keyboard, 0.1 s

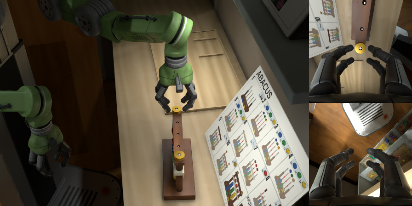R -338 940 800, 0 100 0, 69 0 72, 30, tips 18 -23 146, 18 23 147, -18 23 147, -18 -23 147. L 33 806 906, 0 100 0, -100 0 -6, 34, tips 19 25 146, 18 -25 147, -18 -24 147, -18 24 146. Base. Camera 982, -2 66 75, 100 4 0

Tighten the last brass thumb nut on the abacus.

L> a1 q1 x1
